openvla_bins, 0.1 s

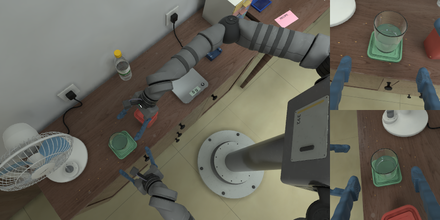R -145 66 858, -51 63 59, -64 -73 23, 99. L -125 216 888, -48 -29 83, 74 -64 21, 124. Camera 1007, 0 -30 -95

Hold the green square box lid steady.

128 128 128 128 128 128 204 128 128 128 128 128 128 255
